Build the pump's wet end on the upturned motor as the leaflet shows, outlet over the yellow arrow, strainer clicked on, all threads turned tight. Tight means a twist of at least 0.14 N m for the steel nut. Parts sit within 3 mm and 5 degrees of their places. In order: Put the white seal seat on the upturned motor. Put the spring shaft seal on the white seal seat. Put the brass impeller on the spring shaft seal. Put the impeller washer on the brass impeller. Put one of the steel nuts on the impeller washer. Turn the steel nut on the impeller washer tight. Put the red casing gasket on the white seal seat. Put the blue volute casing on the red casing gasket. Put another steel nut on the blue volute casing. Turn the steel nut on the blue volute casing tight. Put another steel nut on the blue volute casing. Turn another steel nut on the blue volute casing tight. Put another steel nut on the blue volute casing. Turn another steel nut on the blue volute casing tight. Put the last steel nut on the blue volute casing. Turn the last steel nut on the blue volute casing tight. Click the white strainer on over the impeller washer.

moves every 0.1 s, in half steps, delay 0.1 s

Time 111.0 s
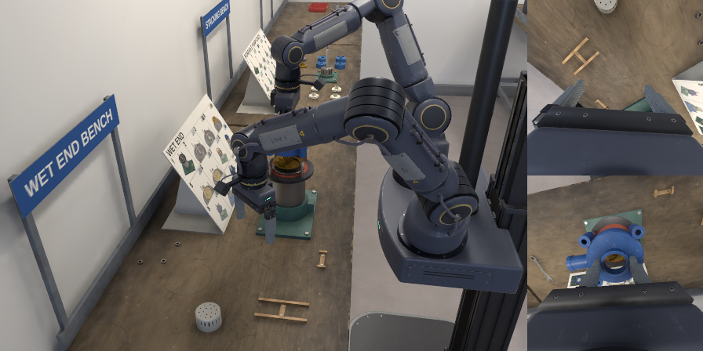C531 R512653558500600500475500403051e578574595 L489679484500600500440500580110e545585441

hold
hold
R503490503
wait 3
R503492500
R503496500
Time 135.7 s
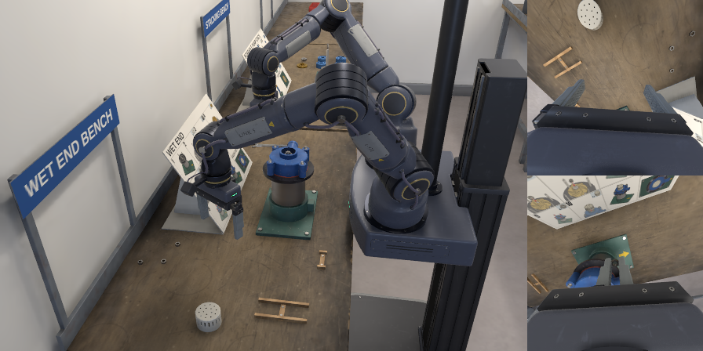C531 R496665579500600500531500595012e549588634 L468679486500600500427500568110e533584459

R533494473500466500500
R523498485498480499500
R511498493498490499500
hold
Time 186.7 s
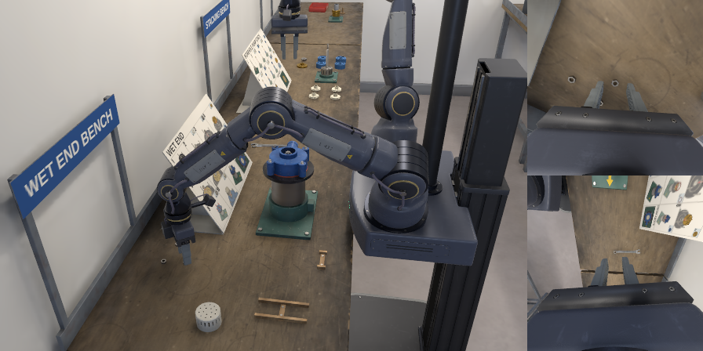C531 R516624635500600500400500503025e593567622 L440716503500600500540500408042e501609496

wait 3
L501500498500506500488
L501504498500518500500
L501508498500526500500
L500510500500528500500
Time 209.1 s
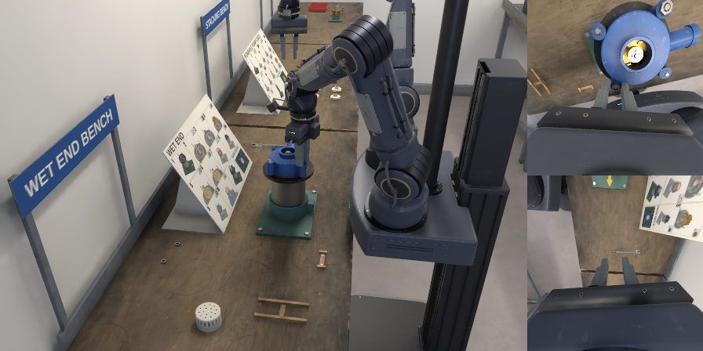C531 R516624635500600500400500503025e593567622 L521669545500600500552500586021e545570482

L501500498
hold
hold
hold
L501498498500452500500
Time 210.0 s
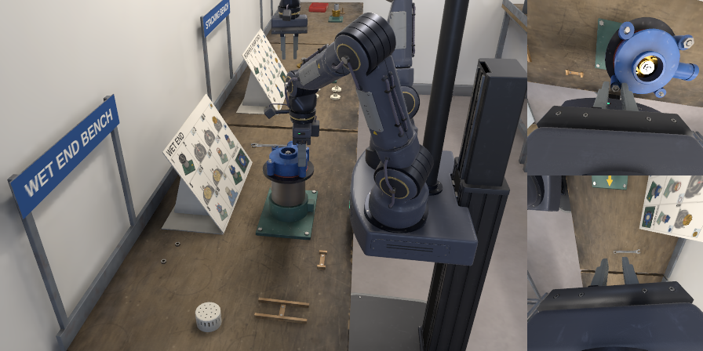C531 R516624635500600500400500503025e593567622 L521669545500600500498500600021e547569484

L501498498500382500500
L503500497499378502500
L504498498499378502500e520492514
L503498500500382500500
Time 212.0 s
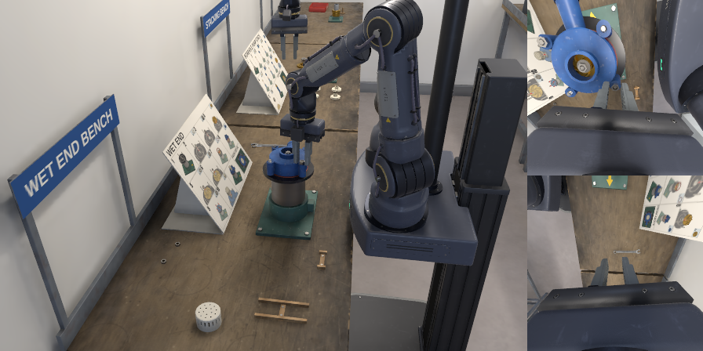C531 R516624635500600500400500503025e593567622 L521669545500600500595500467021e562564497

L501500498500472500500
hold
hold
hold
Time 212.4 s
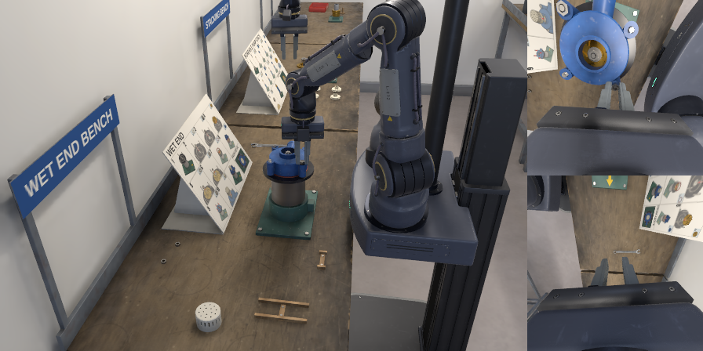C531 R516624635500600500400500503025e593567622 L521669545500600500600500498012e564563499

L501500498500548500500
L501500498500598500500
L501500498500618500500
L501500498500618500500
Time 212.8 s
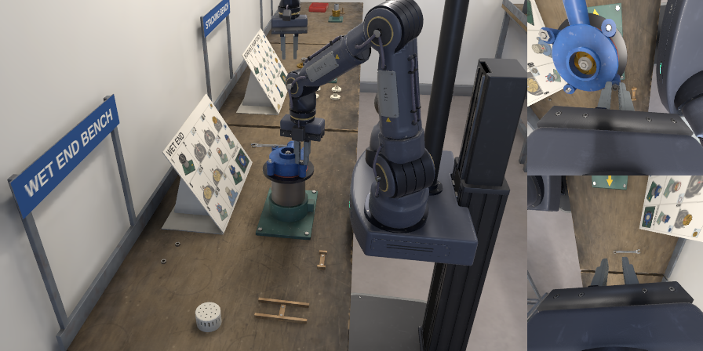C531 R516624635500600500400500503025e593567622 L521669545500600500589500455012e562564497

L503500497500620500500
L503500497500620500500
L503500497500618500500
L503500497500618500500
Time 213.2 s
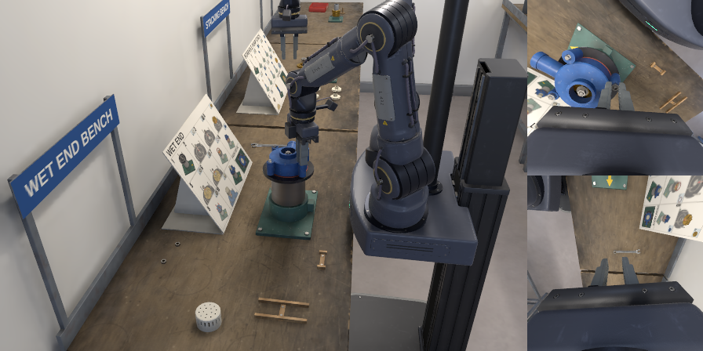C531 R516624635500600499400500503025e593567622 L521669545499600500523500403012e558564493

L503500497498618499500
L504500495498618499500
L504500495498618499500
L504500495500618500500
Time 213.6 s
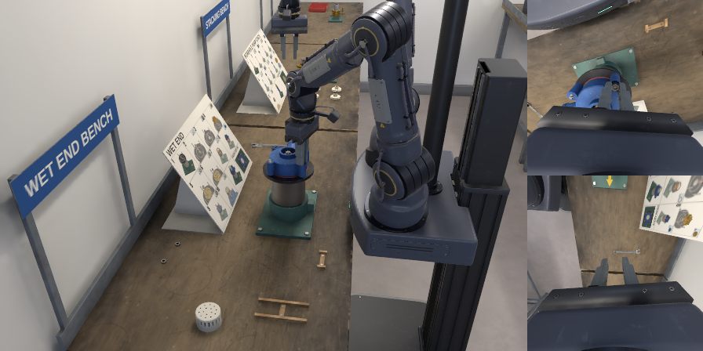C531 R516624635500600499400500503025e593567622 L521669545500600500441500419012e555565490

L504500495500622500500
L502500494498618499500
L502500494498618499500
L502500494497620500500
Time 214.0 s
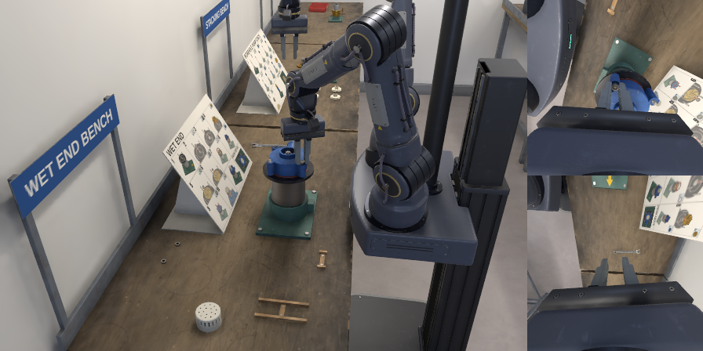C531 R516624635500600499400500503025e593567622 L521669545500600501400500494012e552566488

L502500494499622502500e491504495
L501500496500622500500
L501500496500620500500
L499500494500618500500
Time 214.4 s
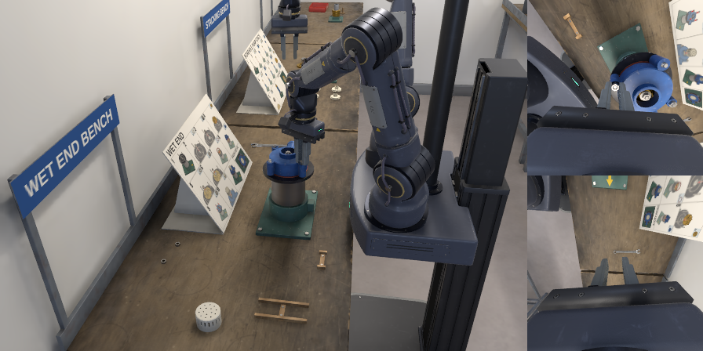C531 R516624635500600499400500503025e593567622 L521669545500600500431500572012e550567486

L499500494499620502500
L499500494499618502500
L500500497499618502500
L500500497500614500510
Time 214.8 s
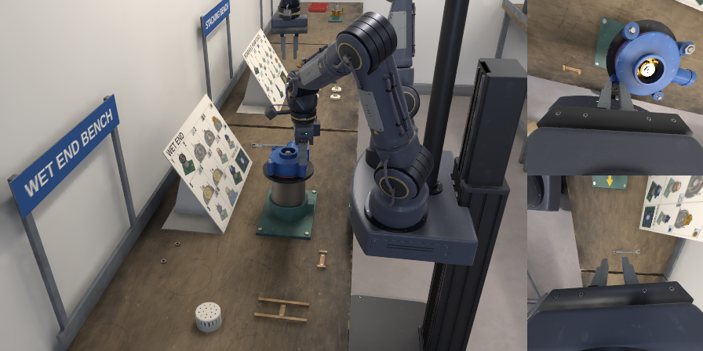C531 R516624635500600499400500503025e593567622 L521669545500600500512500599012e547569483

L500500497500570500509
L500500497500528500500
hold
hold
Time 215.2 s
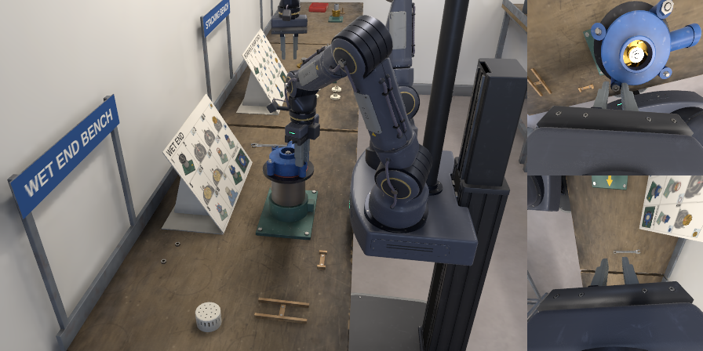C531 R516624635500600500400500503025e593567622 L521669544500600500552500586021e544570482

hold
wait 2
L501498498500452500500
L501498498500404500500
L503498500500380500500
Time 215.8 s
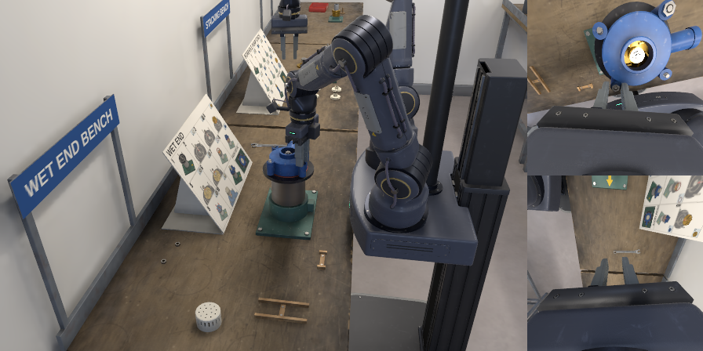C531 R516624635500600500400500503025e593567622 L521669544500600500541500591021e545569482

L503500500499382502500
L501500498499378502500
L501500498500382500500
L501498498500378500500
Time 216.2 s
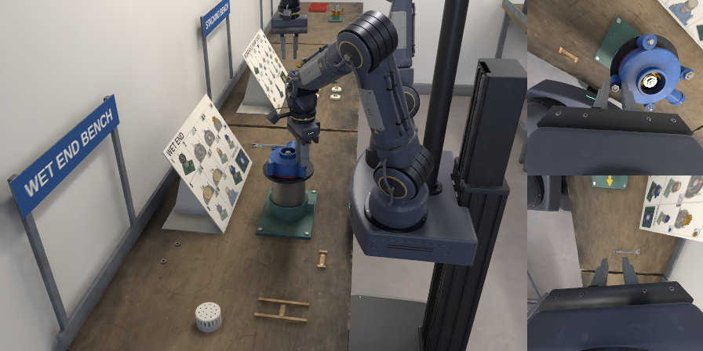C531 R516624635500600500400500503025e593567622 L521669545500600500457500590021e548568485

L501498498500380500500
L503498500502380501500e520492514
L503500500502380501500
L503498497500382500500
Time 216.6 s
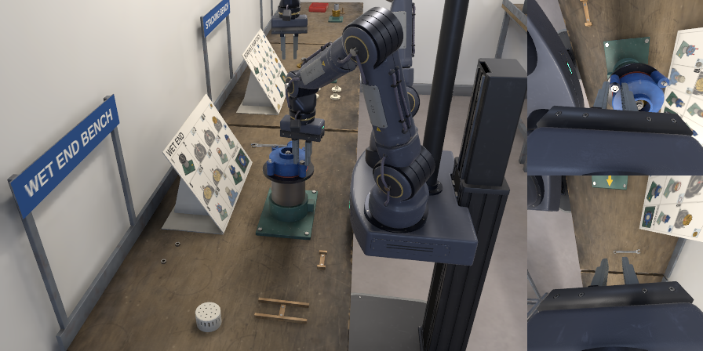C531 R516624635500600500400500503025e593567622 L521669545500600500403500524021e551567487

L503500497498382499500
L501498498500380500500
L501500498500380500500
L501498498500380500500
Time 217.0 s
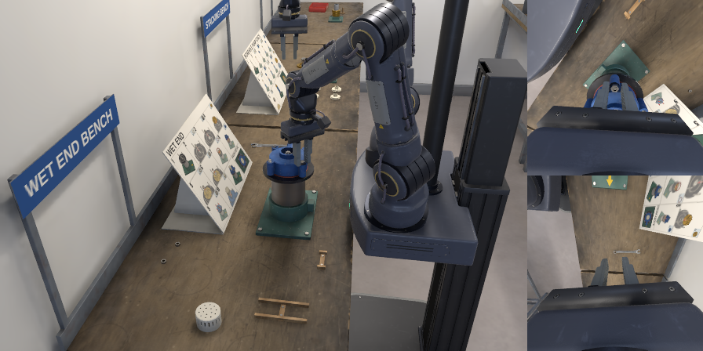C531 R516624635500600500400500503025e593567622 L521669545500600500419500442021e554566490

L501500498500380500500
L503498500500380500500
L503500500500382500500
L501498498500380500500
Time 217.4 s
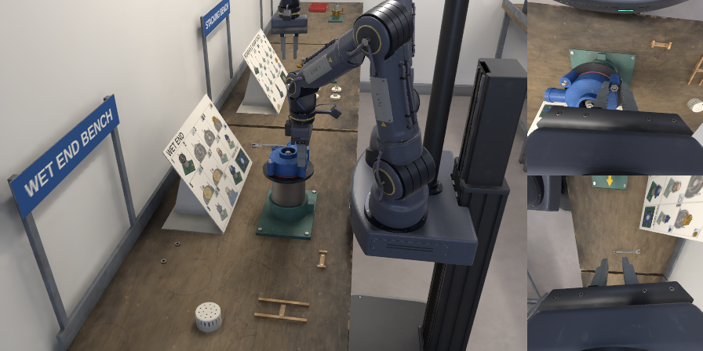C531 R516624635500600500400500503025e593567622 L521669544500600500492500400021e557565492

L501500498499382502500
L501500498499382502500e522496521
L501500498500382500500
L501498498502378501500
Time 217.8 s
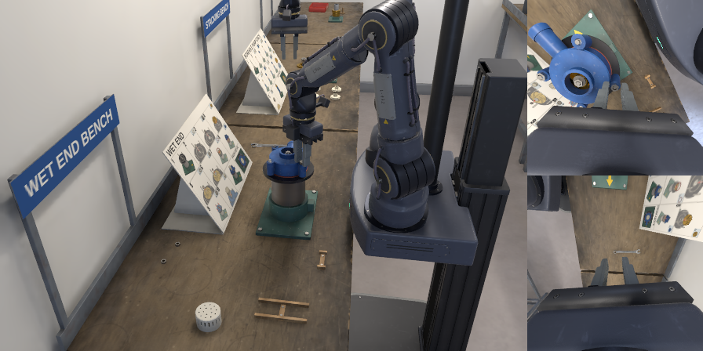C531 R516624635500600500400500503025e593567622 L521669545500600499571500429021e560564496

L501498498502388501479
L504498498500430500500
L501500498500472500500
L501500498
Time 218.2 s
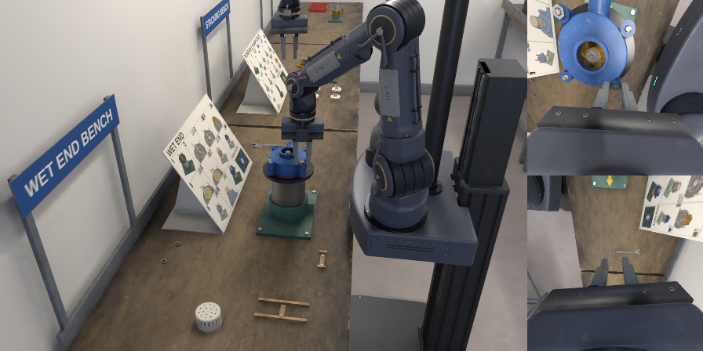C531 R516624635500600500400500503025e593567622 L521669545500600500600500496021e564564499

hold
hold
hold
hold
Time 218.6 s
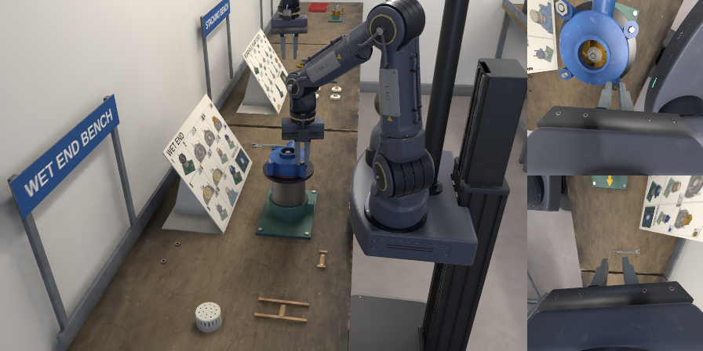C531 R516624635500600500400500503025e593567622 L521669545500600500600500498012e564564499

L501498498500548500500
L501498498500598500500
L501498498500620500500
L501498498500618500500
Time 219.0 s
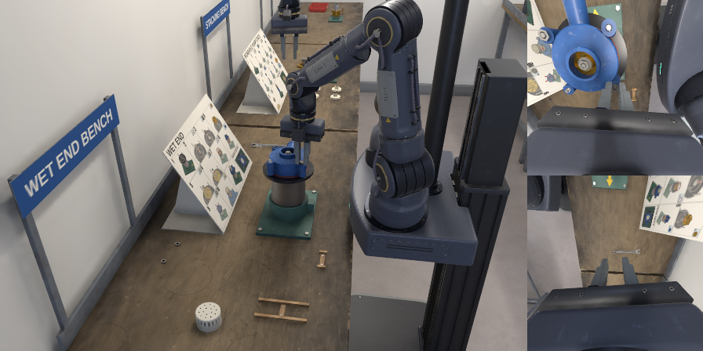C531 R516624635500600500400500503025e593567622 L521669545500600500589500454012e562564497

L503498497500618500500
L503498497500622500500
L503498497500620500500
L503498497500620500500
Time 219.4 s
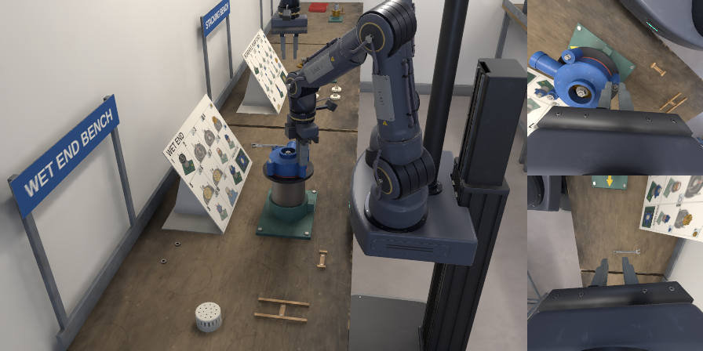C531 R516624635500600499400500503025e593567622 L521669545500600500523500403012e558564493

L503498497500620500500
L504498495498618499500
L504498495498620499500
L504498495498622499500
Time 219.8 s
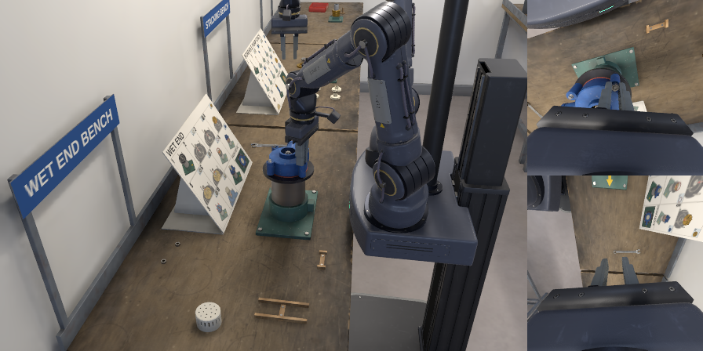C531 R516624635500600499400500503025e593567622 L521669545500600500441500420012e555565490

L504498495500620500500
L502498494500618500500
L502498494499622502500
L502498494499620502500
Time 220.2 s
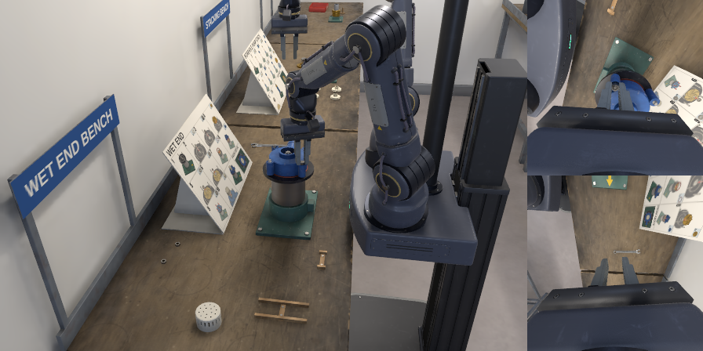C531 R516624635500600499400500503025e593567622 L521669545500600501400500494012e552566488

L502498494497620500500e491504495
L501500496497620500500
L501500496500618500500
L499500494500622500500
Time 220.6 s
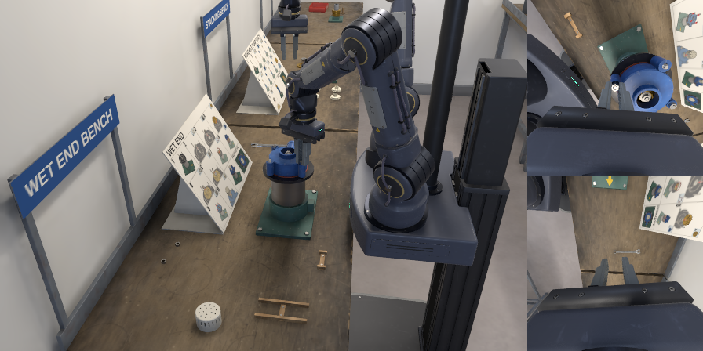C531 R516624635500600499400500503025e593567622 L521669545500600500431500572012e550567486

L499500494500620500500
L499500494499622502500
L500500497499620502500
L500500497500612500510
